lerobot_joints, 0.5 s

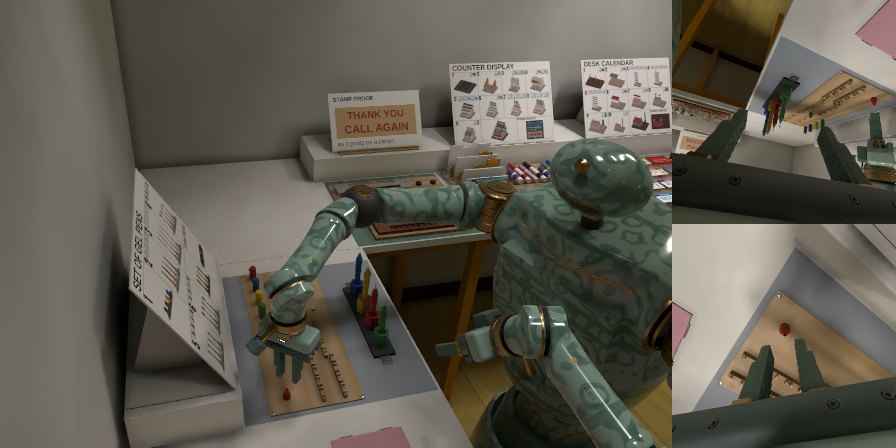R joints 109 25 -102 63 -112 101 -27, 644 -191 68, -1 0 -100, 56 -83 -1, 25. L joints 92 38 -64 131 116 -77 22, 386 -6 196, -2 -71 -71, 100 -2 0, 80. Torso joints 213. Base. Camera 990 510 901, -45 -72 -53, -87 50 5
{"right_j1.pos": 109.1, "right_j2.pos": 24.5, "right_j3.pos": -102.0, "right_j4.pos": 63.5, "right_j5.pos": -112.0, "right_j6.pos": 100.5, "right_j7.pos": -27.3, "right_grip.pos": 23, "left_j1.pos": 92.0, "left_j2.pos": 37.5, "left_j3.pos": -64.5, "left_j4.pos": 130.5, "left_j5.pos": 115.8, "left_j6.pos": -76.6, "left_j7.pos": 22.2, "left_grip.pos": 73, "t1.pos": 213.3, "forward.pos": 0.0, "left.pos": 0.0, "turn_left.pos": 0.0}

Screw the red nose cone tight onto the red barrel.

{"right_j1.pos": 107.4, "right_j2.pos": 24.0, "right_j3.pos": -101.9, "right_j4.pos": 62.5, "right_j5.pos": -112.3, "right_j6.pos": 98.3, "right_j7.pos": -28.1, "right_grip.pos": 23, "left_j1.pos": 91.9, "left_j2.pos": 37.5, "left_j3.pos": -64.5, "left_j4.pos": 130.5, "left_j5.pos": 115.8, "left_j6.pos": -76.6, "left_j7.pos": 22.1, "left_grip.pos": 73, "t1.pos": 213.3, "forward.pos": 0.0, "left.pos": 0.0, "turn_left.pos": 0.0}
